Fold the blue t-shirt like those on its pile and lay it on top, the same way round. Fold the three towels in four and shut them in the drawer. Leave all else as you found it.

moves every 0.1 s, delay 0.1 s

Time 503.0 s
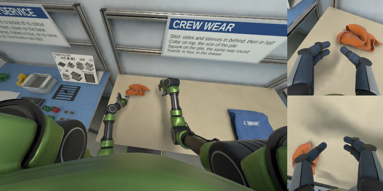C560 R542693371501600499547499412043t500469646i512530647m488530647e556651269 L454695357488563577598497517026t500522646i512479646m488479646e449652225 E506560

R450515533 L509520512503501502500
R452516532 L508519512503501502500
R454516530 L507518512503501502500
R459514525 L506515510503501501500
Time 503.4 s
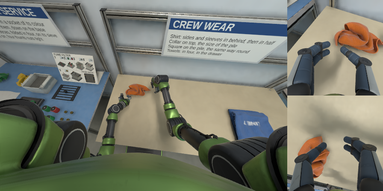C560 R526698382501600499548499412043t500469646i512530647m488530647e550646280 L457701362488560579599499516026t500522646i512479646m488479646e448653229 E506560

R465511521 L505512509
R474508515 L504509506502500501500
R482506511 L503507504
hold
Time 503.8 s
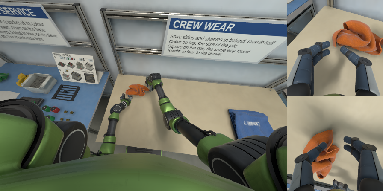C560 R515702389501600500548499412043t500469646i512530647m488530647e545641289 L459706365487558581599499516026t500522646i512479646m488479646e447654232 E506560

R496501502
hold
R500499499
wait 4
R502499499 L501499500
hold
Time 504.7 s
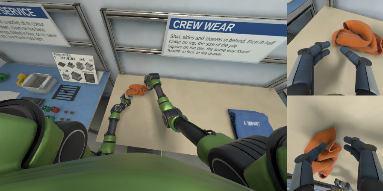C560 R513703390501600500548500412043t500469646i512530647m488530647e543639291 L459706365487557581599500516026t500522646i512479646m488479646e447654233 E506560

hold
L501499499
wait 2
R500502500 L500501500
R500505501 L500504502
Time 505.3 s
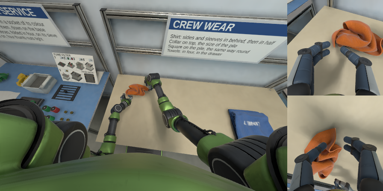C560 R513703390501600500548500412043t500469646i512530647m488530647e543639291 L459706365487557581599500516026t500522646i512479646m488479646e447654233 E506560

R499510502 L499508504
R499514503 L498511507
R498518503 L497513509
R499520502 L497513511
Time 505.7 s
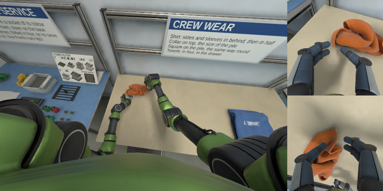C560 R513706391501600500548500412043t500469646i512530647m488530647e543638293 L459709367487558581599500516026t500522646i512479646m488479646e447654235 E506560

R499521501 L497513513
R500521500 L497513513
R500520499 L498511514
R501519499 L498510513
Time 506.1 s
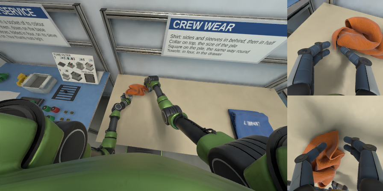C560 R512713392501600500548500412043t500469646i512530647m488530647e542636295 L458713371487557581599500516026t500522646i512479646m488479646e447655240 E506560

R501516499 L499507511
R501512499 L499505508
L500503505
L500501502
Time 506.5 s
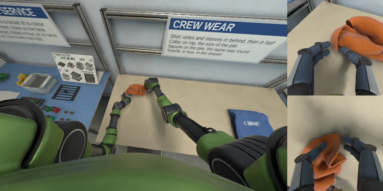C560 R512719392501600500548500412043t500469646i512530647m488530647e542635297 L457716375487557581599500516026t500522646i512479646m488479646e447656245 E506560

hold
hold
hold
hold
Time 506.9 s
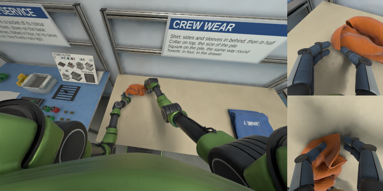C560 R512719392500600500548500412043t500469646i512530647m488530647e542634297 L457717376487557581599500516026t500522646i512479646m488479646e447656246 E506560

hold
Rt500499500
hold
Rt500505500i500494500m500495500 Lt500495500i500504500m500504500
R500500499t500505500 L500498501
Rt500505500i500494500m500495500 L499496502t500495500i500504500
Rt500505500i500494500m500495500 L499495504t500495500i500505500m500504500
Rt500505500i500494500m500495500 L499495504t500495500m500504500
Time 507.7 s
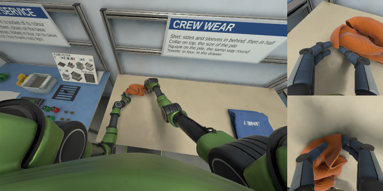C560 R512719392500600500548500412034t500473645i512524647m488525647e542634298 L457716376487558581599500516018t500518646i512483646m488483646e447656247 E506560

R501500498t500505500i500494500m500495500 L499496503t500495500i500505500
Rt500505500i500494499m500495500 L499496502t500494500i500505500m500504500
Rt500505500i500494499m500495500 L499497501t500495500i500505500m500504500
Rt500505500i500494500m500495500 Lt500494500i500505500m500504500
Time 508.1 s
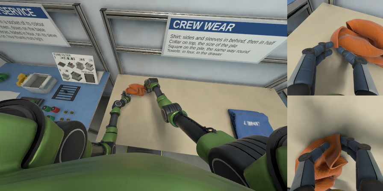C560 R512720392500600500548500412023t500479645i512518647m488520647e542634298 L456715378487558581599500516007t500512646i512488646m488486646e447656247 E506560

Rt500505500i500495500m500495500 L500499500t500494500i500505500m500504500
Rt500505500i500495500m500495500 Lt500494500i500505500m500504500
Rt500505500i500494500m500495500 Lt500494500i500506500m500504501
Rt500506500i500494500m500495500 Lt500495499i500507499m500504500
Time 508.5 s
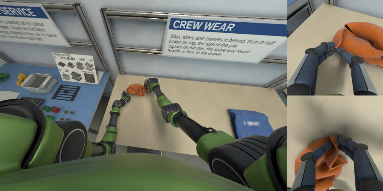C560 R512720392500600500548500412013t500483646i512513647m488514647e542634298 L456715378487557581599500516000t500506646i512492647m488491646e447656248 E506560

Rt500506500i500493499m500495500 Li500508499m500505500
Rt500507500i500491499m500494500 Li500504498m500506499
Rt500502499i500496498m500494500 Lm500506500
Rm500494500 Lt500488494i500512495m500507497
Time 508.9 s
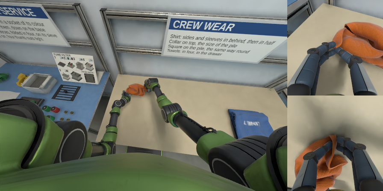C560 R512719392501600500548500412005t500487647i512511649m488509647e542635298 L456715378487557581599500516000t500505647i512493649m488495647e447656248 E506560

Rm500493500 Lt500476485i500522489m500516491
Rt500506498i500494498m500497498 Lt500466475i500531482m500524484
Rt500519491i500483493m500488493 Lt500466474i500531481m500524484
Rt500530483i500474487m500479487 Lt500468476i500529482
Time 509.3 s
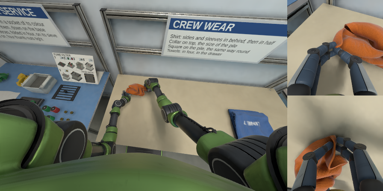C560 R512719392501600500548500412004t500486646i512511648m488504648e542635298 L456715378487557581599500516000t500501645i512495647m488499645e447656248 E506560

Rt500534478i500471484m500473483 Lm500520487
Lt500473480
Ri500474485 Lt500474480m500516490
hold
R500498499 L500498499
R500495498 L500495499
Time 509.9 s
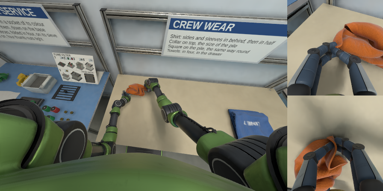C560 R512720392501600500548500412000t500490645i512506646m488506647e542634298 L456715378487557581599500516000t500496642i512496647m488504642e447656248 E506560

R500490498 L499491499
R501484497 L499487499
R501478496 L499482499
R502473494 L499478498
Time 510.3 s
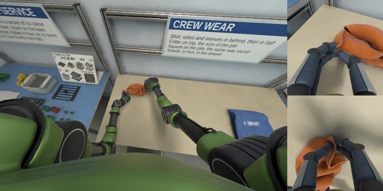C560 R512717392501600500548500412000t500490645i512506646m488506647e542636296 L456713378487557581599500516000t500496642i512496647m488504642e447656247 E506560

R503468493 L498474498
R504466491 L499472498
R504465490 L499471498
R505466488 L500470497499501499500
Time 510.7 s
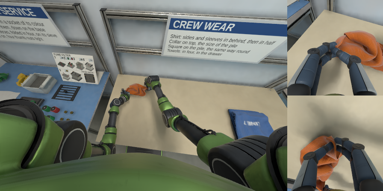C560 R513708390500600500548500412000t500490645i512506646m488506647e543639291 L455705378487557581599500516000t500496642i512496647m488504642e447656245 E506560

R506466487501500500500 L500470496498501498500
R507467485 L501470495498501498500
R508468484501500500500 L502470494497501497500
R508469483501500500500 L504471493497501497500
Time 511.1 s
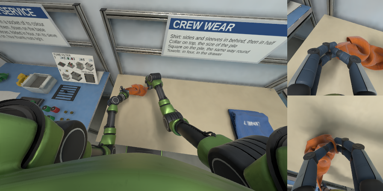C560 R514698387500600501548501412000t500490645i512506646m488506647e545643286 L455697377489559580599499515000t500496642i512496647m488504642e448655243 E506560

R509469482 L505471491497502497500
R510470481501500500500 L506472490497502497500
R511471480501500500500 L506473488496501497500
R511472479501500500500 L507474488496501497500
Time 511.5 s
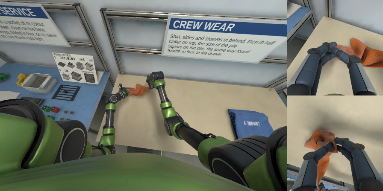C560 R517686381500600503548502412000t500490645i512506646m488506647e547646281 L457686374492562578599495513000t500496642i512496647m488504642e448655242 E506560

R511473478501500500500 L508474487496501497500
R512474477501500500500 L509475486497502497500
R513475477501500499500 L510476485497502497500
R513475476501500499500 L510477484497501497500
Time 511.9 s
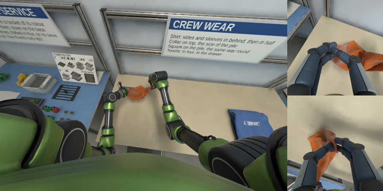C560 R521678374500600504548503412000t500490645i512506646m488506647e549648276 L459678370496566575599492512000t500496642i512496647m488504642e448655241 E506560

R514476475 L511477483497501497500
R514477474501500500500 L512478482497501497500
R515479474 L512479482497501497500
R515480473501500500500 L512480482497501497500
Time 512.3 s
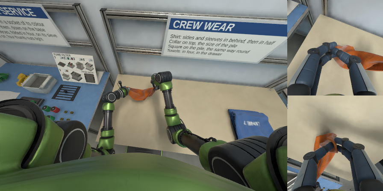C560 R526670366501600505548504412000t500490645i512506646m488506647e550650271 L463671365499568573599490511000t500496642i512496647m488504642e448655238 E506560

R515481473501500500500 L513480481497501497500
R516481473 L513481481497501497500
R516482472501500500500 L514482480497502497500
R516483472 L514483480
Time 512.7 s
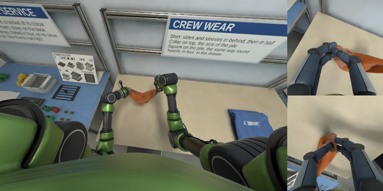C560 R530663358501600507548506413000t500490645i512506646m488506647e552652265 L467664359502571571599487511000t500496642i512496647m488504642e447655236 E506560

R516485471 L514483480497501498500
R516485472501500499500 L514484481497501498500
R514488474 L512486483498501498500
R512490478 L511489485498501498500
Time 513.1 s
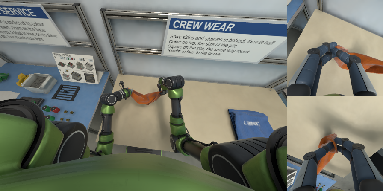C560 R536658349501600508548506413000t500490645i512506646m488506647e554654259 L471659353505573568598484510000t500496642i512496647m488504642e446654234 E506560

R509492483500500500500 L508491488
R507494488 L506493491
R505496492 L504496494499500499500
hold
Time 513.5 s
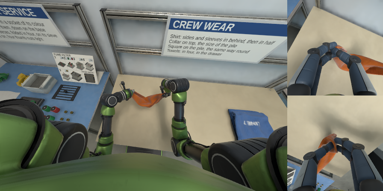C560 R539655343501600509548507413000t500490645i512506646m488506647e555654256 L474656349506574567598483509000t500496642i512496647m488504642e445654232 E506560

hold
hold
hold
hold
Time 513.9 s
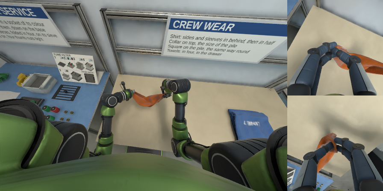C560 R540655342501600508548507413000t500490645i512506646m488506647e555655255 L475655349507574567598482509000t500496642i512496647m488504642e445654232 E506560

hold
hold
hold
hold
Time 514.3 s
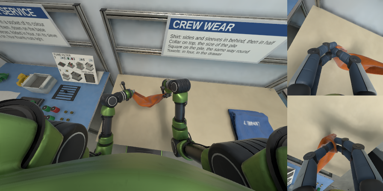C560 R540655342501600508548507413000t500490645i512506646m488506647e555655255 L475655349507574567598482509000t500496642i512496647m488504642e445654232 E506560

hold
R500499499501500500500
hold
hold
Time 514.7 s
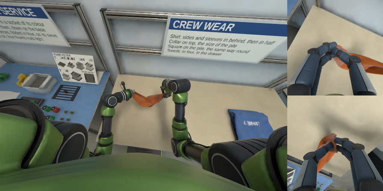C560 R540655342501600508548507413000t500490645i512506646m488506647e555655255 L475655349507574567598482509000t500496642i512496647m488504642e445654232 E506560

R501500498
R502500498 L499499498
R505499497 L497498498
R508498497 L496498498500500499500
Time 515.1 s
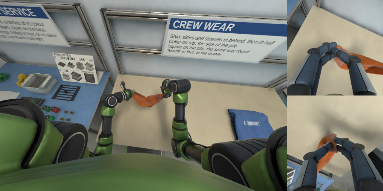C560 R540655342501600509548507413000t500490645i512506646m488506647e555655254 L475655349507574567598482509000t500496642i512496647m488504642e445654232 E506560

R512498496500501500500 L494498498500499499500
R516498495 L492498497
R518497494 L491498496500498499500
R519497493500501500500 L490497496500498498500
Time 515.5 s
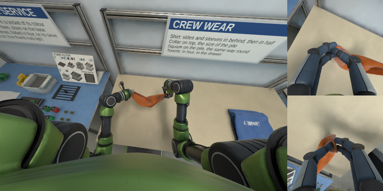C560 R544655341501600509548507412000t500490645i512506646m488506647e556655254 L473655348507574567598482510000t500496642i512496647m488504642e446654231 E506560

R520497493500502500500 L489497496
R520497493 L489497497500499498500
R520497493500502500500 L489497497500498499500
R520497493 L489497497500498499500
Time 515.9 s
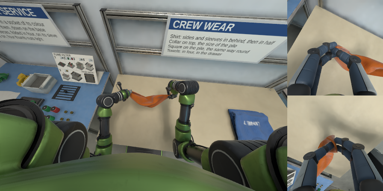C560 R550654339501600509546507412000t500490645i512506646m488506647e557655253 L470654347508574567597480512000t500496642i512496647m488504642e447653230 E506560

R520497493500501500500 L489497497500498499500
R520497493500501500500 L490497497500498498500
R518497494 L491498497
R515497495500501500500 L492498497
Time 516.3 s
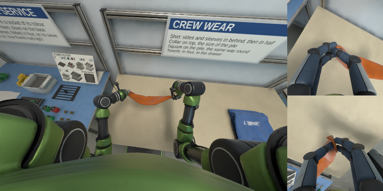C560 R557653337501600509545507411000t500490645i512506646m488506647e558655251 L466653347507574567597478514000t500496642i512496647m488504642e448653229 E506560

R512498496500501500500 L493498497500499499500
R509498497
L497499498
R503499498
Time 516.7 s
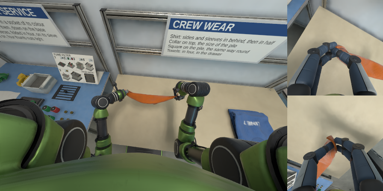C560 R561653336501600509544507411000t500490645i512506646m488506647e559655251 L464653346507574567596477515000t500496642i512496647m488504642e449653229 E506560

hold
hold
hold
hold
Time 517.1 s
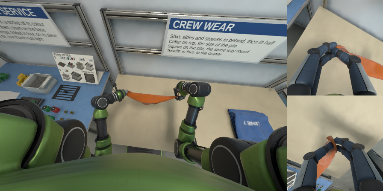C560 R562653336501600509544507411000t500490645i512506646m488506647e559655251 L463653346507574567596477515000t500496642i512496647m488504642e449653228 E506560

hold
hold
hold
hold
